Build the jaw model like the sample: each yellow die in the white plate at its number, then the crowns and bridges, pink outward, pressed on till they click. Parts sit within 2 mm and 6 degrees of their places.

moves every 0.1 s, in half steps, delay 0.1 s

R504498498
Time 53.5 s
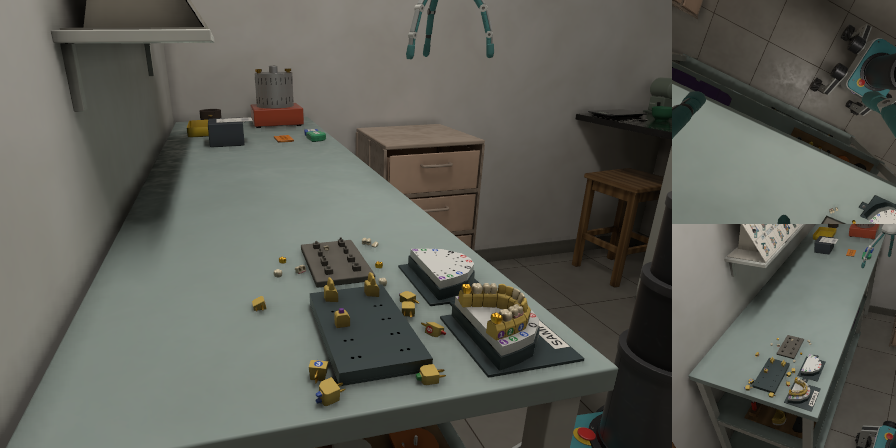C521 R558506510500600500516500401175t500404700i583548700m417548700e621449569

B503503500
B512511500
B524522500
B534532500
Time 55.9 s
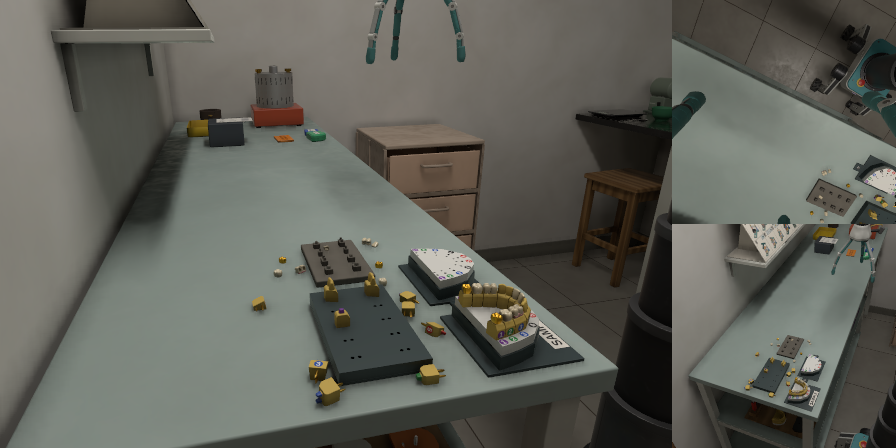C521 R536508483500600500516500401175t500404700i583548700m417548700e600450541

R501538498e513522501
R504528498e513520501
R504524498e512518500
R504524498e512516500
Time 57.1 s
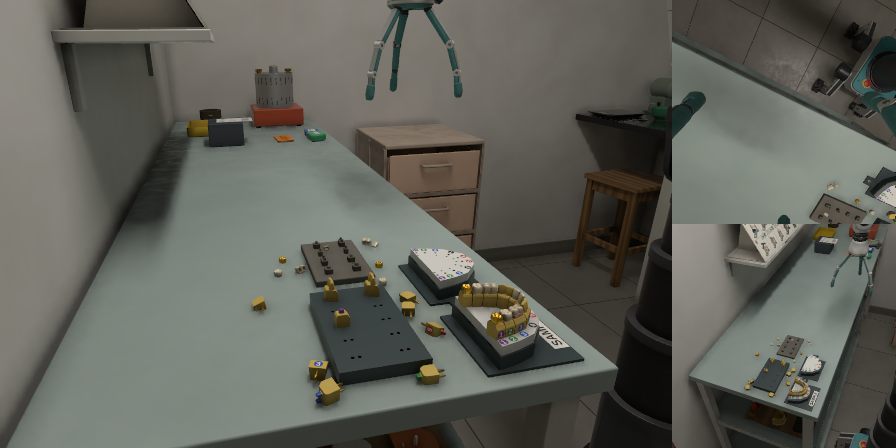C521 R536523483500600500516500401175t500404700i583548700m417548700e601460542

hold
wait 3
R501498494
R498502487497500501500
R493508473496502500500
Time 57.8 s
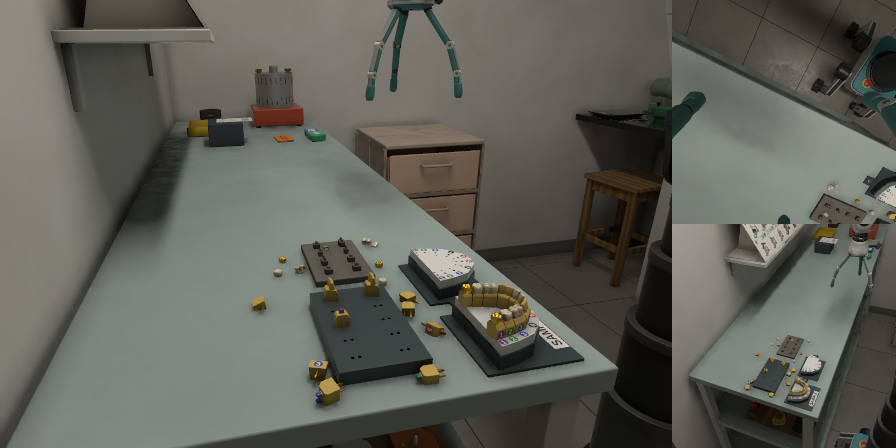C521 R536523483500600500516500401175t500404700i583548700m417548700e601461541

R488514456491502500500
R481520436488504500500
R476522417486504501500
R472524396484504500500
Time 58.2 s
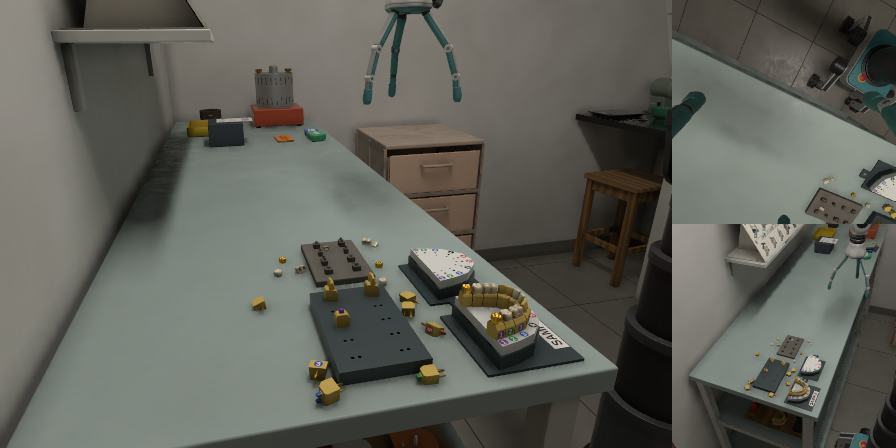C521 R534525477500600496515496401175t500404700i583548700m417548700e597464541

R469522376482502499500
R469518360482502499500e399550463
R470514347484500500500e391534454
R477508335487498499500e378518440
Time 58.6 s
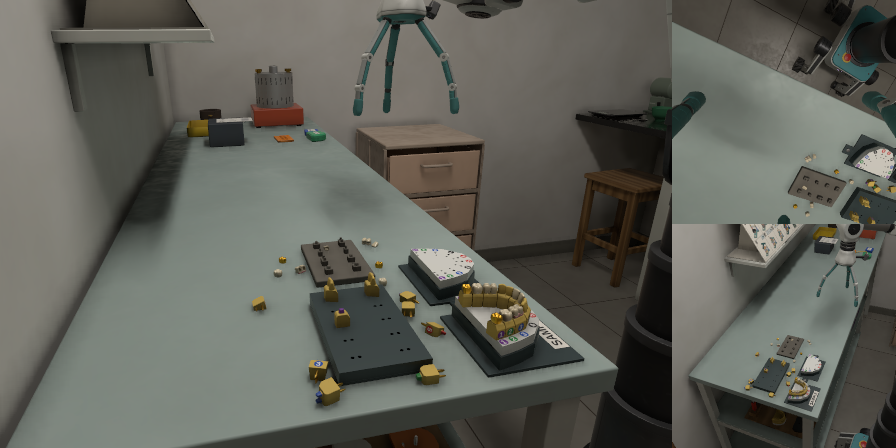C521 R529529460501599488513488402175t500404700i583548700m417548700e583475537

R484502325491496500500e367510426
R491496327e365502414
R498492333499494502500e372488406
R507490343502494504500e380474399
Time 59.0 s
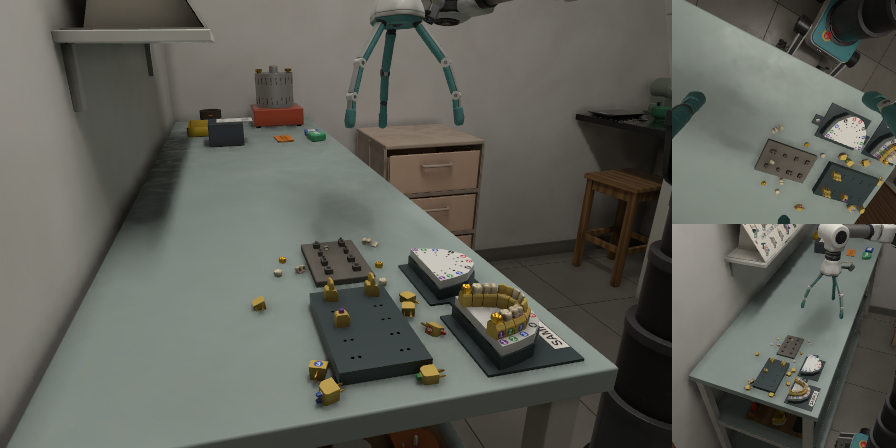C521 R526530435501598482514482403175t500404700i583548700m417548700e562478525

R513488356505494507500e393462397
R519488370508494509500e404452397
R521490386510494510500e418446398
R522492404513496510500e431442403
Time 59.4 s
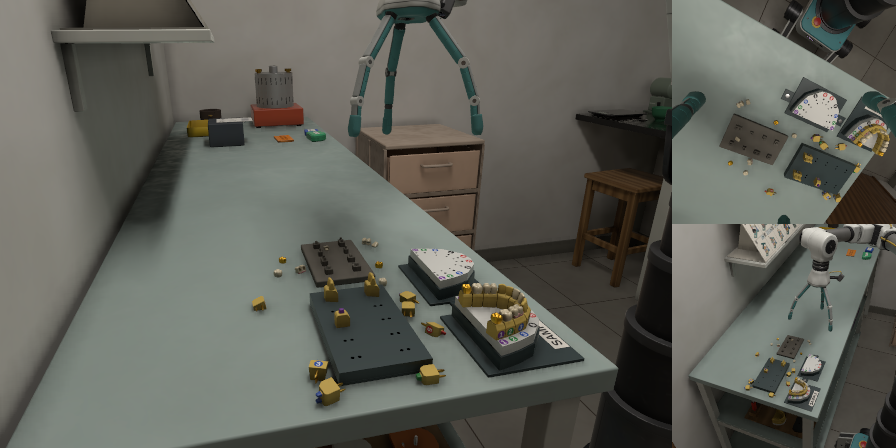C521 R527529412499599484518485403175t500404700i583548700m417548700e543473508

R520494421512498511500e446442416
R517496438510498510500e460452429
R514498455508498509500e473460450
R511498469e482472462
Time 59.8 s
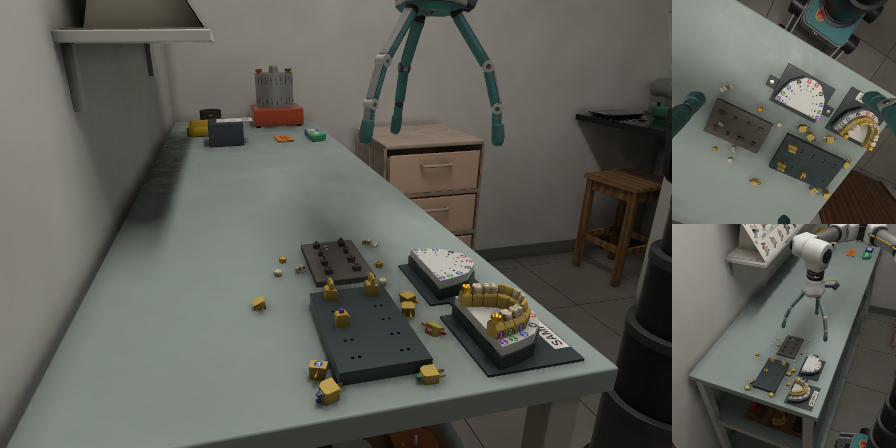C521 R529528399494599491520492402175t500404700i583548700m417548700e532464493

R508498482504500505500
hold
R505498496502500501500
hold
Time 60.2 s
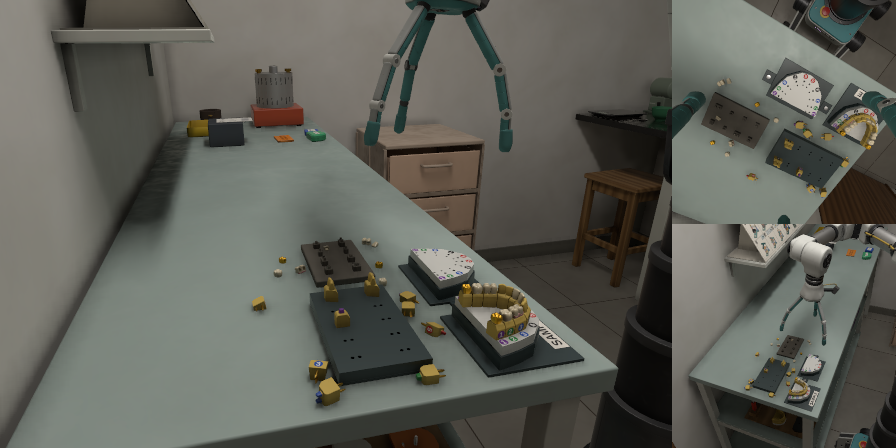C521 R530528395491599494521496402175t500404700i583548700m417548700e530460488

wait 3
R504496498
R506496494
hold
hold
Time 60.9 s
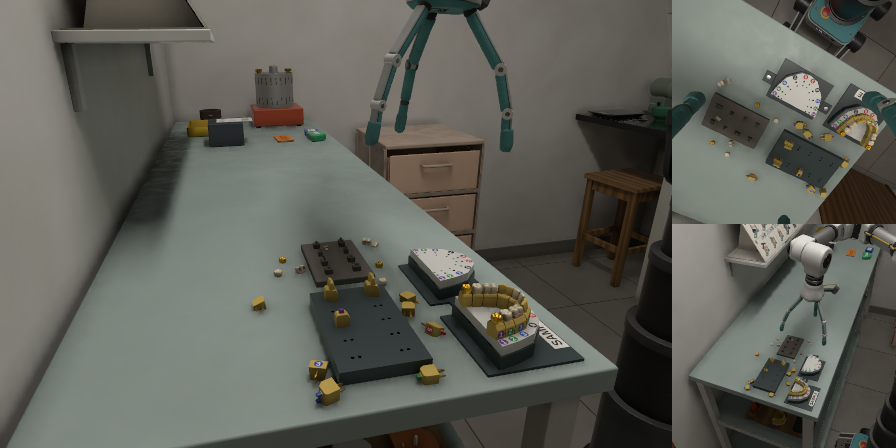C521 R530528395491599494521496402175t500404700i583548700m417548700e530460487

hold
hold
R503484490498498499500
R504474477498492496500
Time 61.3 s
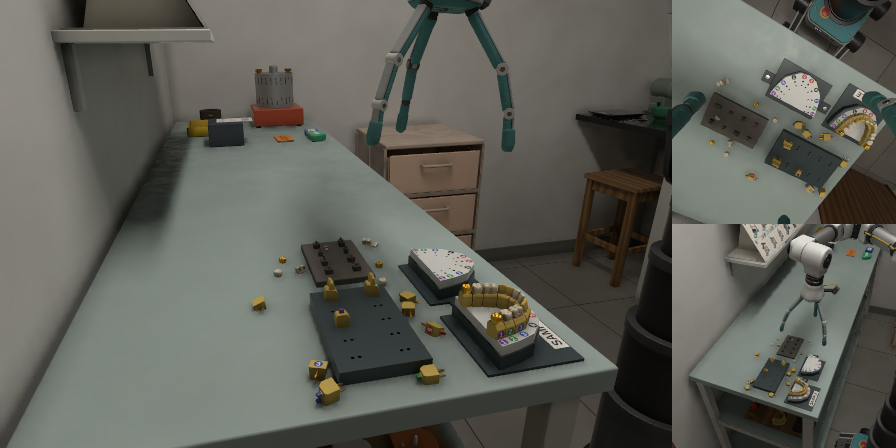C521 R530528395491599494521496402175t500404700i583548700m417548700e529460487

R504470452495484493500
R506482425493474489500
R507508398490466485500
R507538382487460483500
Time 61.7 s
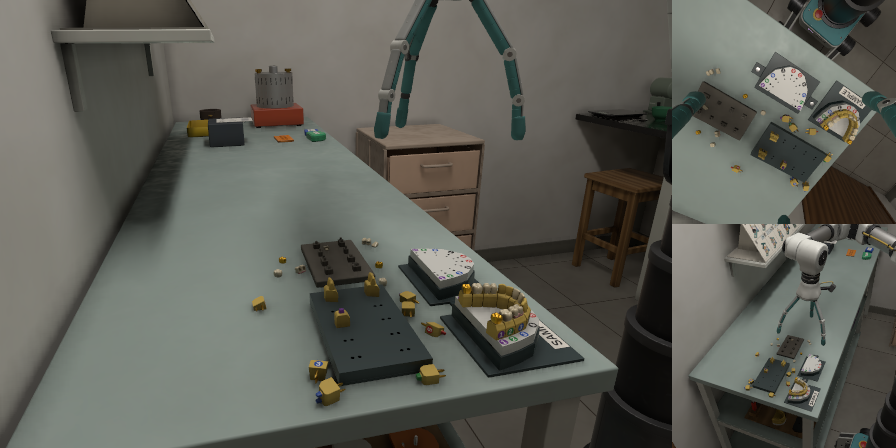C521 R531524388496599491529492405175t500404700i583548700m417548700e528460483

R508572385487460483500
R508600397486464485500
R508624417488472489500
R506636437489480491500
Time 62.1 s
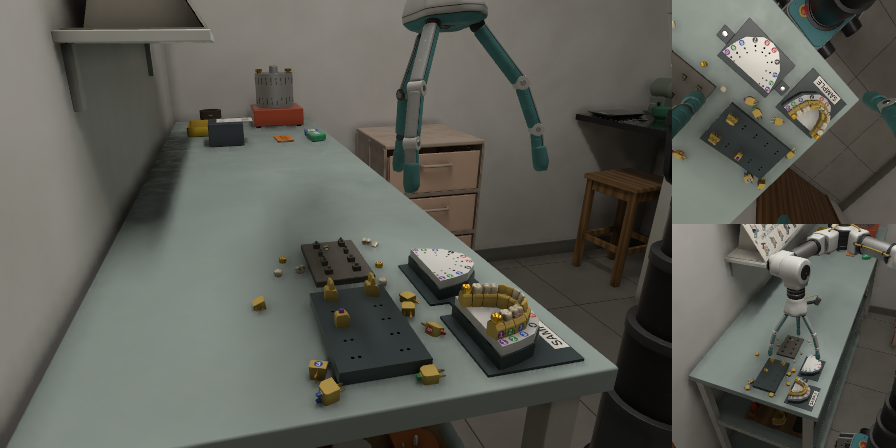C521 R532535370508599485547483413175t500404700i583548700m417548700e523468471

R506632457491486495500e502578480
R506618473
R505592487
R504568493
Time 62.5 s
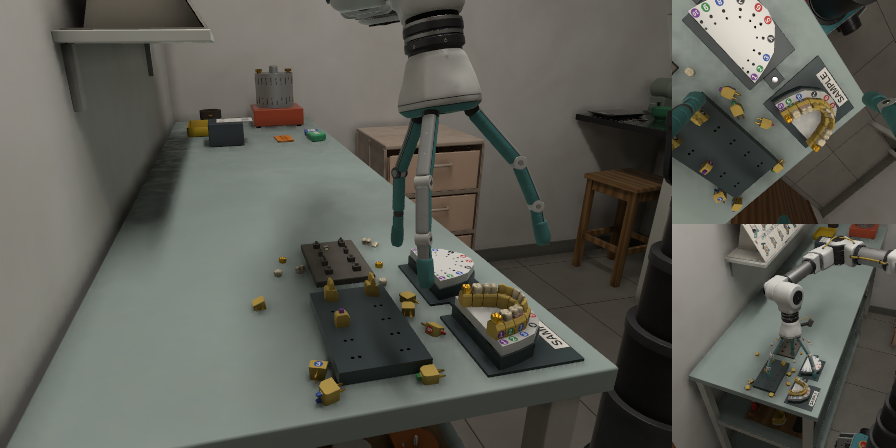C521 R533555363512598482552478418175t500404700i583548700m417548700e523480465

R502542497
hold
hold
hold
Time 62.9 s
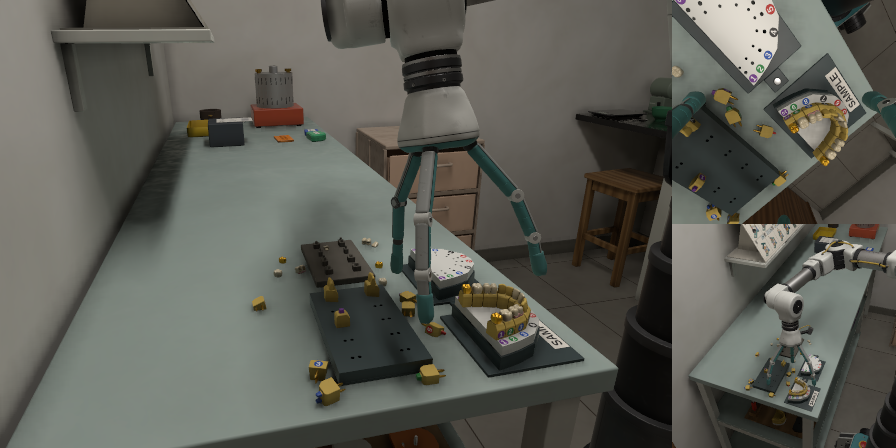C521 R533562363512597481553477418175t500404700i583548700m417548700e523485465

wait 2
R507508492
R510518487500498500500
R510526487
R508524491
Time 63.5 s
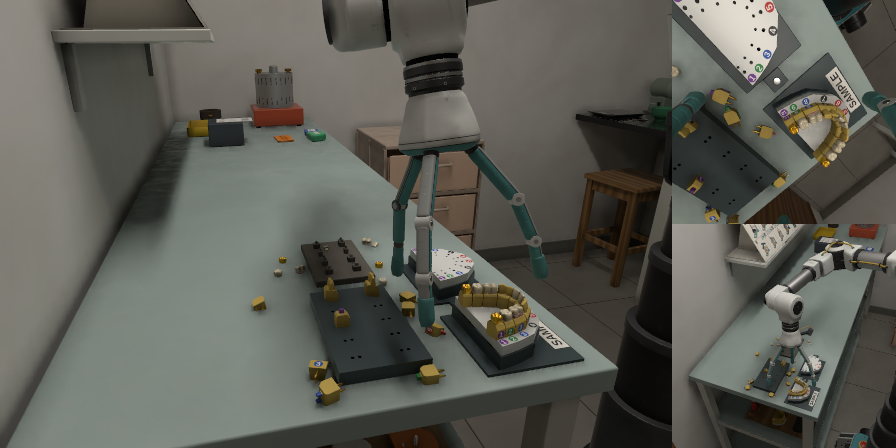C521 R534563362512597481553477418175t500404700i583548700m417548700e523486464

R505520496
R504514498
R504512498
R504508498
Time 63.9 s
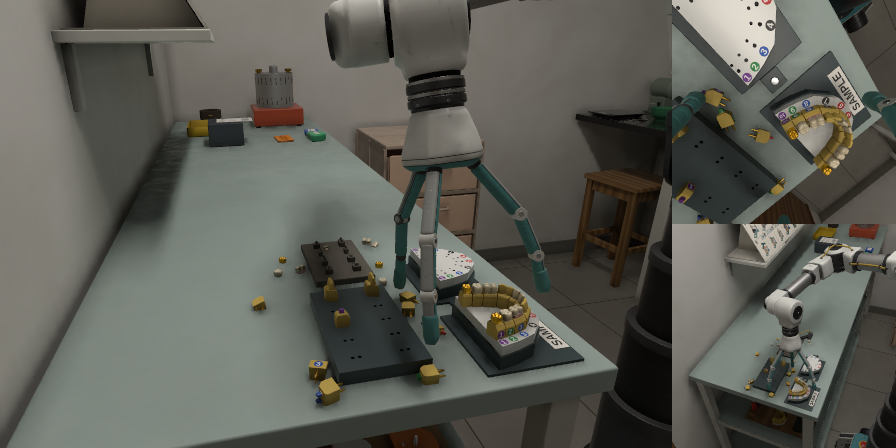C521 R534567361513597481553477419175t500404700i583548700m417548700e524488463

R508506493
R514502492
R519500488
R521500487
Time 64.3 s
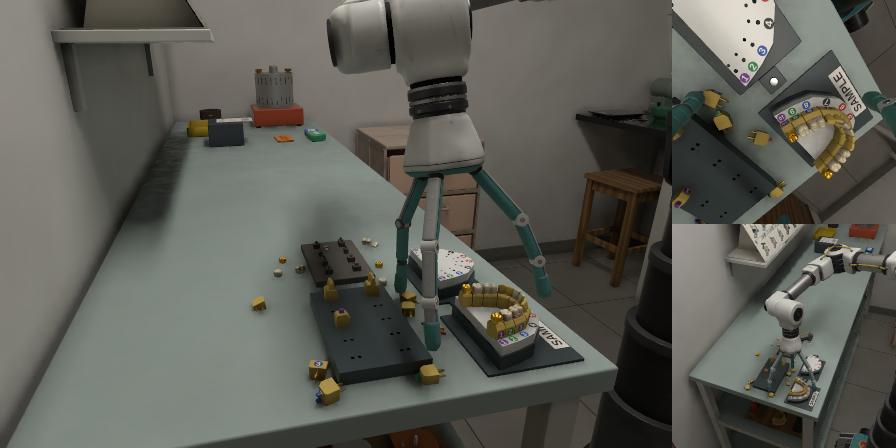C521 R535568361512597481553477418175t500403699i583548700m417548700e524489463

R518498489
R511496493
R506492497
R504490498
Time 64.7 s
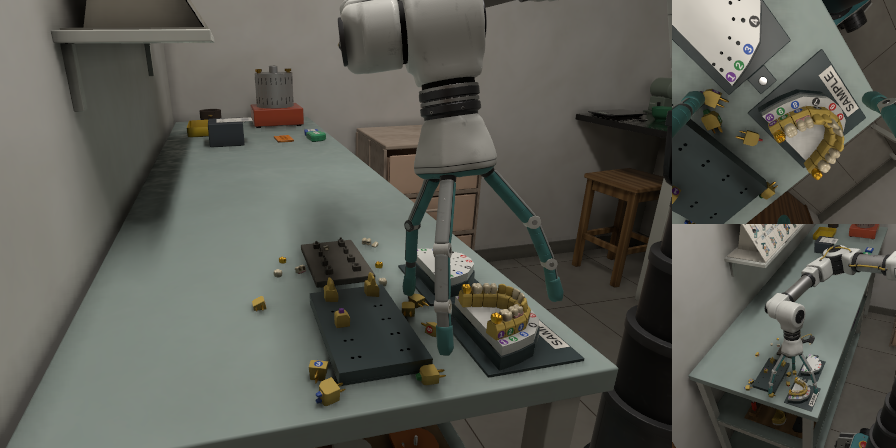C521 R537568359512597481553478418175t500403699i583548700m417548700e523489461

R501486498
R500480500
R495470509
R491462516
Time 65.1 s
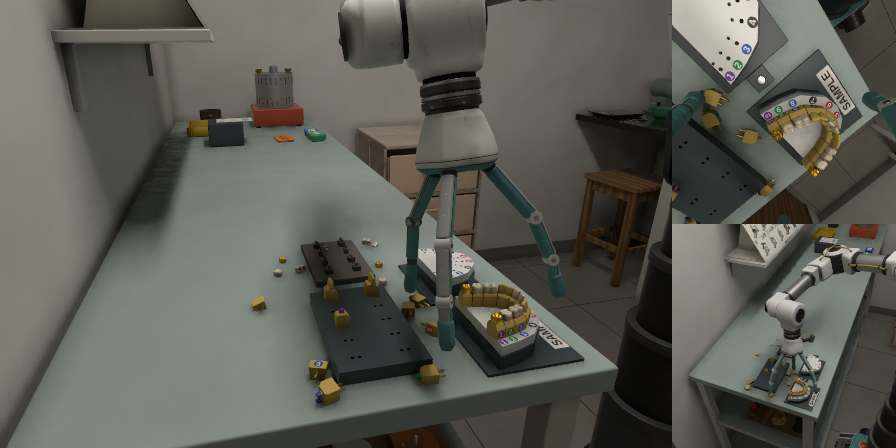C521 R538566359513597481553477418175t500403699i583548700m417548700e523488461

R491468516
hold
hold
hold
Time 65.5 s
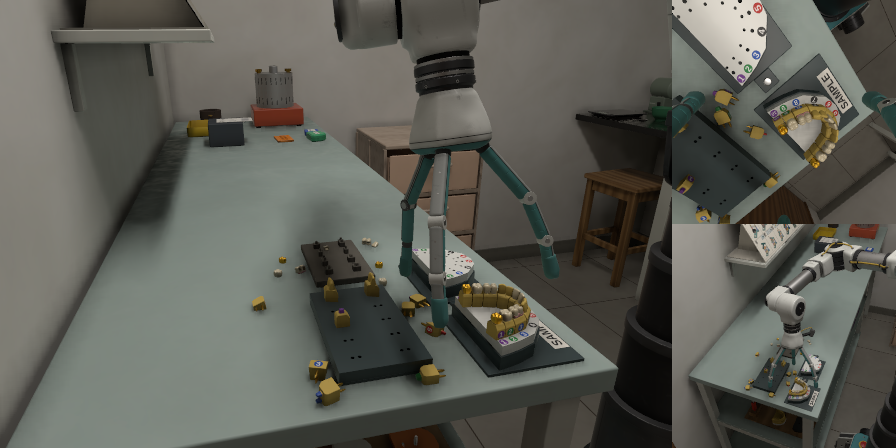C521 R536562362513597481553477419175t500403699i583548700m417548700e523486464

hold
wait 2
R500500496500510500500
R499502495500518500500
R499504495500518500500
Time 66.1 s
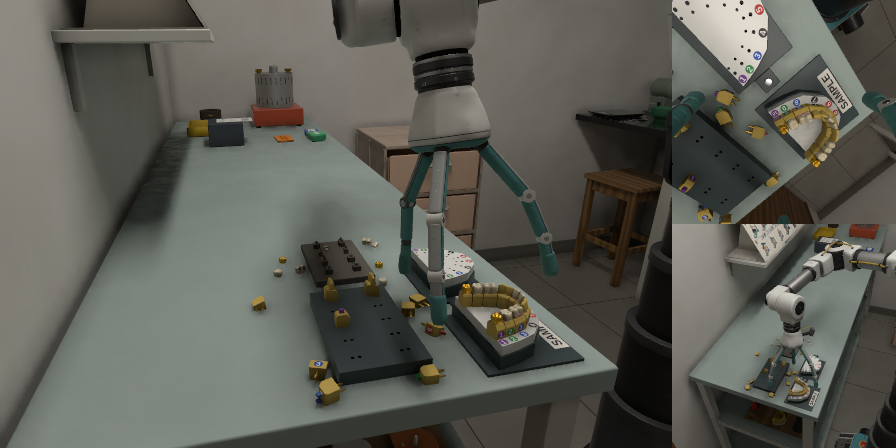C521 R536562362512597481553477418175t500403699i583548700m417548700e523486464

R500502496
hold
hold
hold
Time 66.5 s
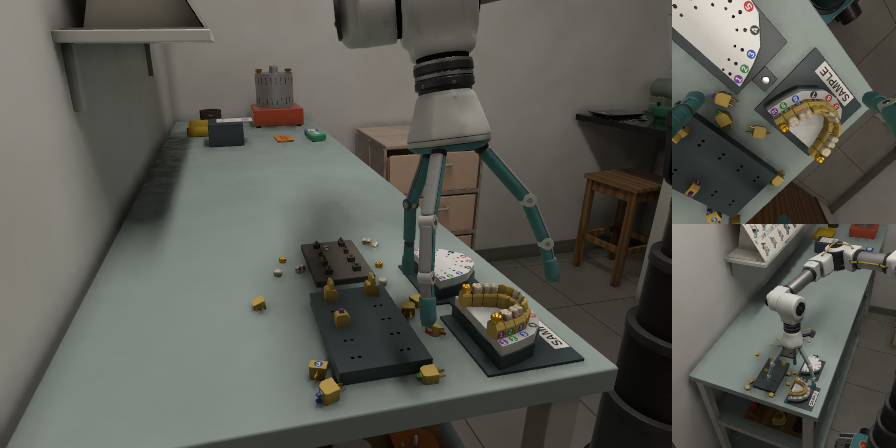C521 R535562361511597480546477414175t500403699i583548700m417548700e523486464

R507508492
R511518485
R511524485502502501500
R509524489
R506520494
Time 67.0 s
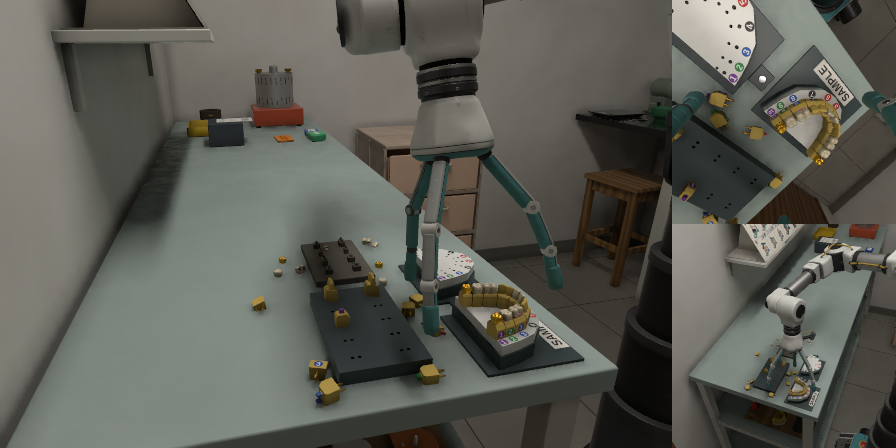C521 R536564360511597480546477414175t500403699i583548700m417548700e523487462

R504516498
R501512498
R502508497
R505506491
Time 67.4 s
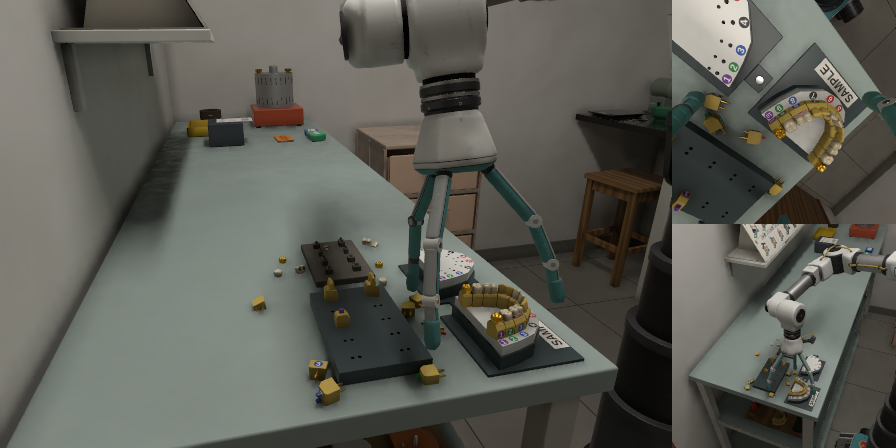C521 R536567359511598481545478414175t500403699i583548700m417548700e523489461

R510502487
R513500482
R515500478
R514500476
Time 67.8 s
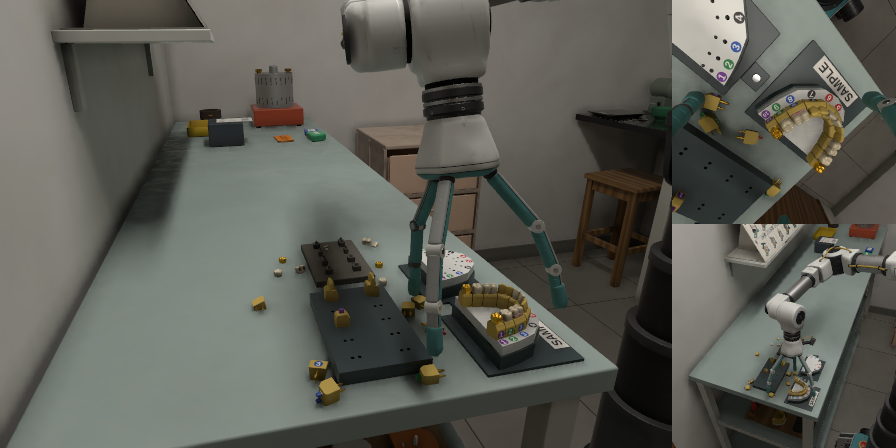C521 R537568358510598481545478414175t500403699i583548700m417548700e523489460

R514498476
R513498477
R513498477
R510496483
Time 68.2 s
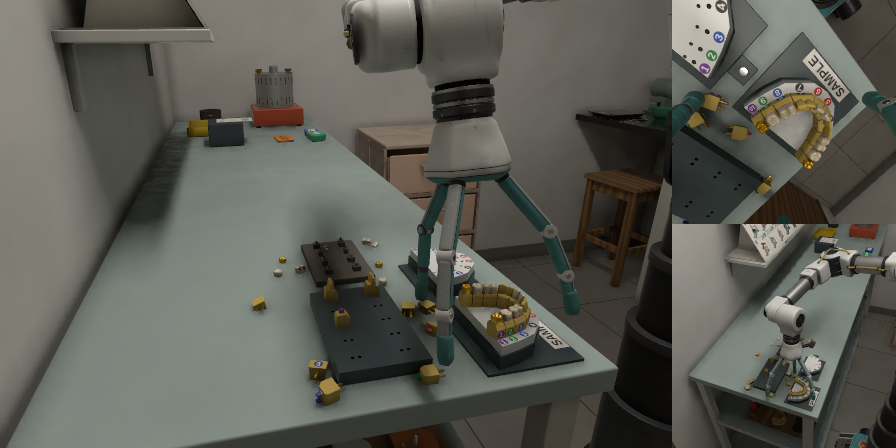C521 R539568355510598481545478414175t500403699i583548700m417548700e523489456

Rt500501500
R503492495
R504490498
R504486498
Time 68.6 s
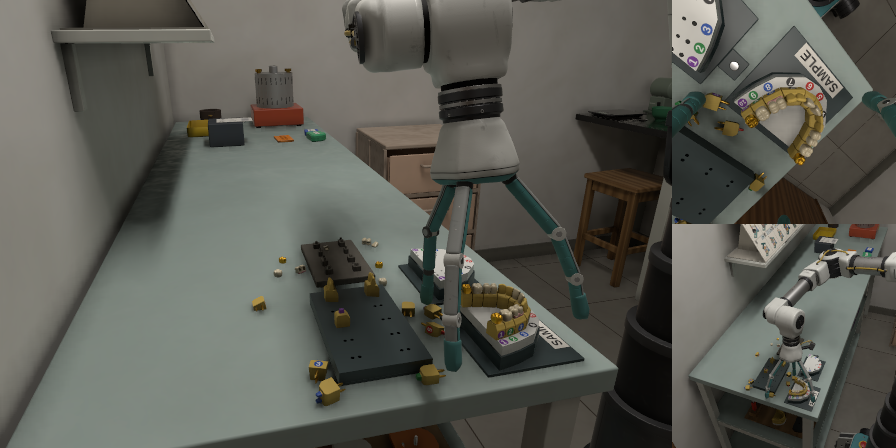C521 R540568353510598481545478414175t500404699i583548700m417548700e523490455

R502482501
R497470510t500499500e497480517
R492462518e498474524
R493468517
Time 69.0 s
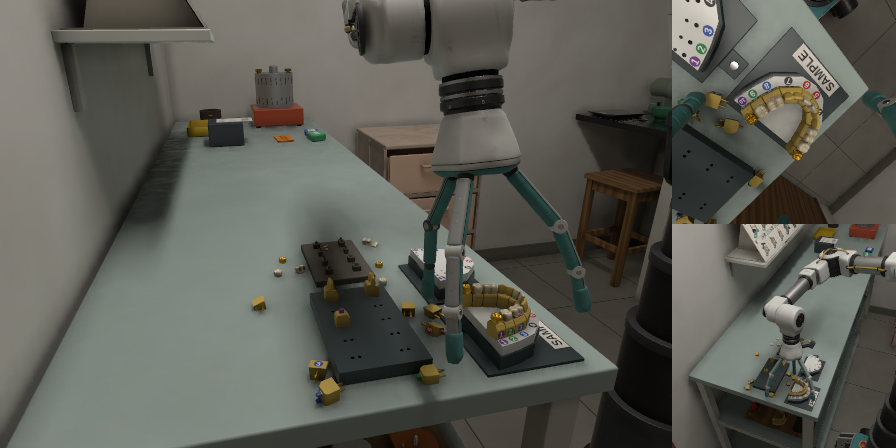C521 R540566353511597480545478414175t500404699i583548700m417548700e523488455

R496480511
hold
hold
hold
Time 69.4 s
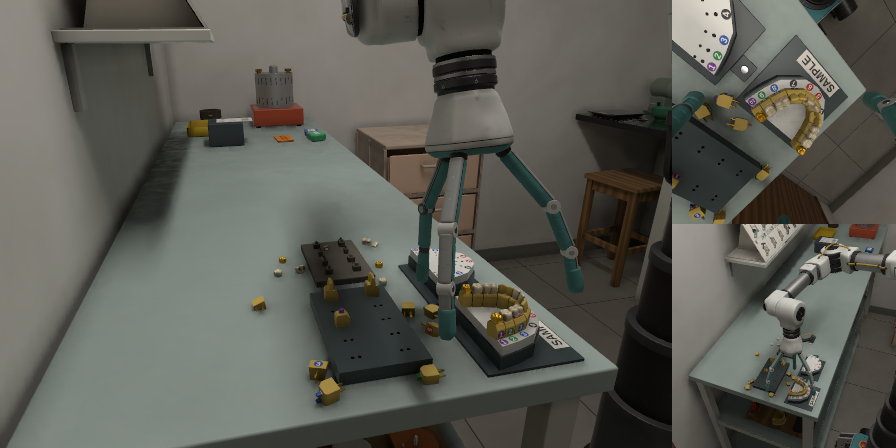C521 R539562355511597480545478414175t500403699i583548700m417548700e522485457

hold
R500492500498486503500
R496484500498472508500
R491480504498452515500
R485480505498432520500
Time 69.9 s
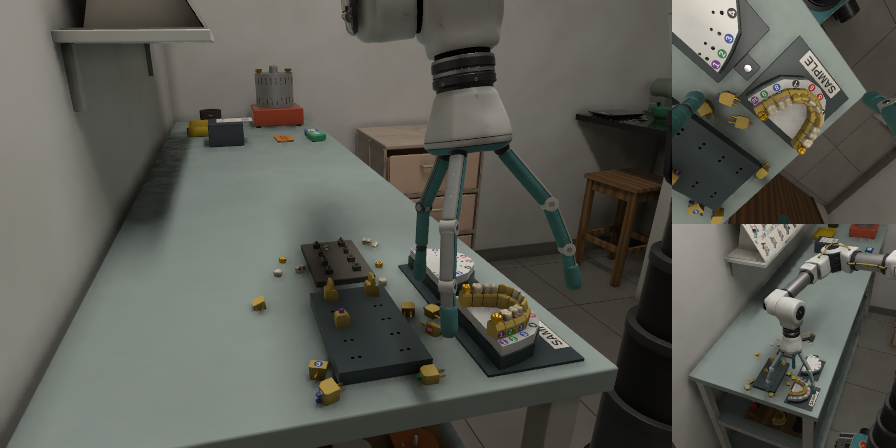C521 R538561355510597480550478416175t500403699i583548700m417548700e522485458

R482484508498410524500
R476486509499394527500
R472488512501382531500
R472490512501378531500
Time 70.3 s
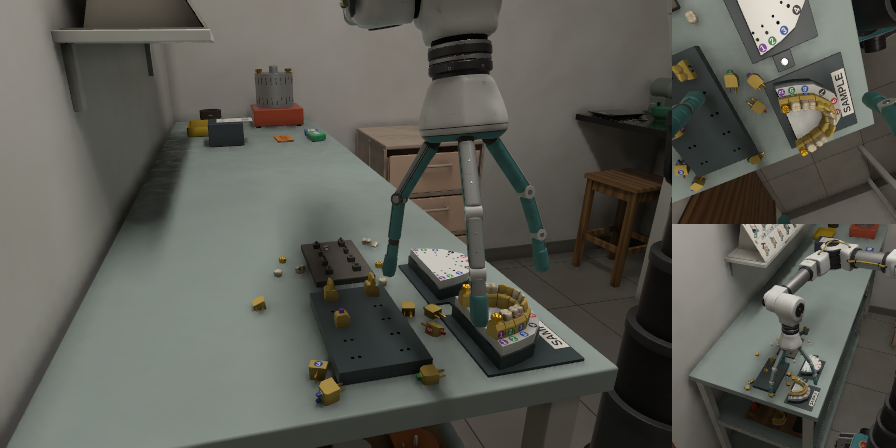C521 R535558357507598483582484444175t500403699i583548700m417548700e522482458

R472492512504374530500
R472492512505374528500e497468498
R472494512507374527500
R472496512508374526500
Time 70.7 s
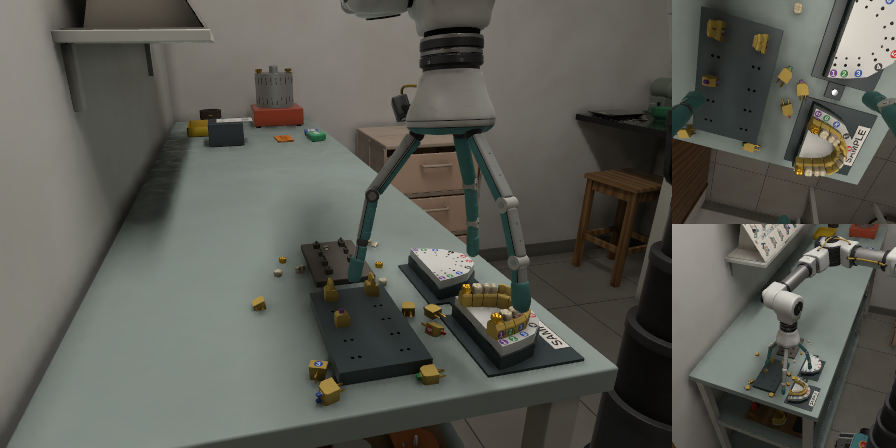C521 R530557359501599486600499506175t500403699i583548700m417548700e521478457

R472496512511372525500
R471498514512372523500
R470498513515372522500
R472500512516372521500
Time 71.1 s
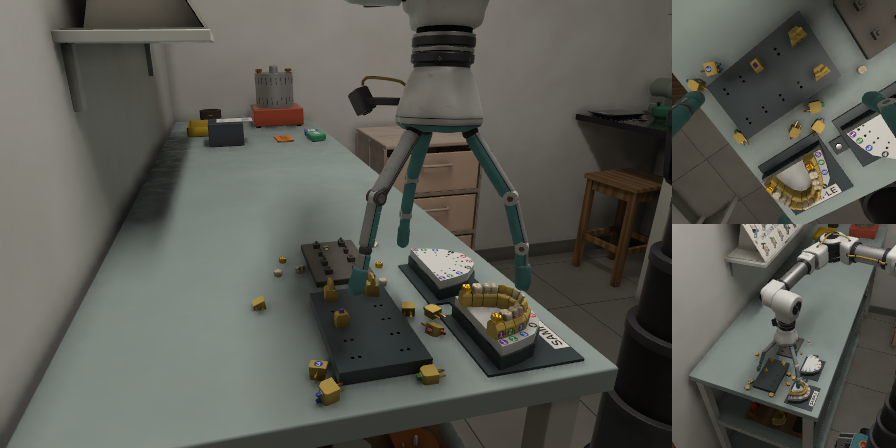C521 R525557362496599490574509567175t500403699i583548700m417548700e521473456

R472500512519372520500
R472502512520372518500
R471504514521374516500e499472493
R471504514522374515500e500476496
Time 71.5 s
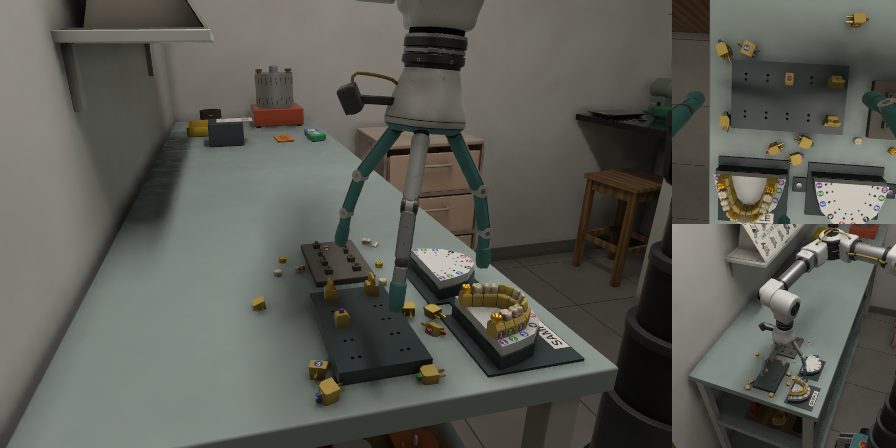C521 R520557364490599495515507599175t500403699i583548700m417548700e521470455

R470504513524374514500e499476493
R472506512527374513500e499480493
R472512512528374511500e499482493
R472512512529376510500
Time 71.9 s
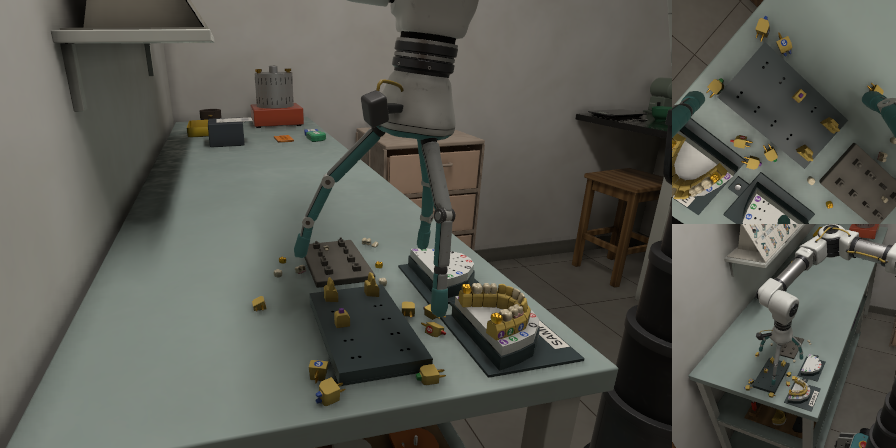C521 R515559367485599499451494587175t500403699i583548700m417548700e520466454

R475516511527386509500
R479518509526402508500
R483520506520424505500
R488520505516444504500
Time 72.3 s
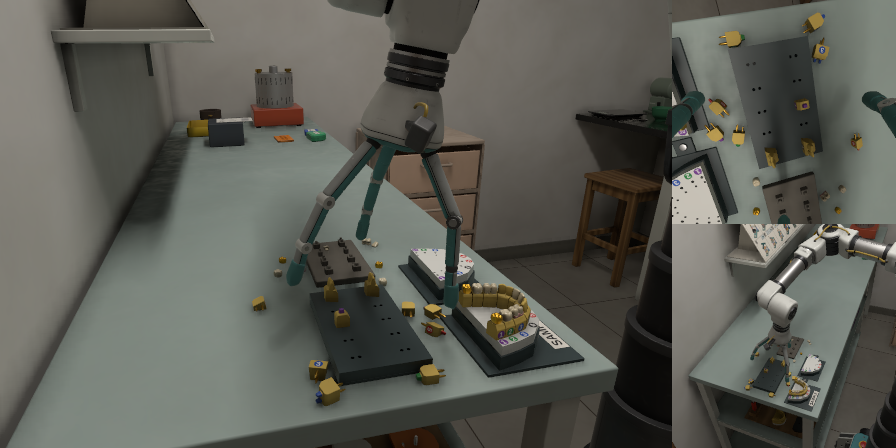C521 R510561369480598502411481541175t500403699i583548700m417548700e520464452

R495516501511466501500
hold
hold
R501500498500498500500
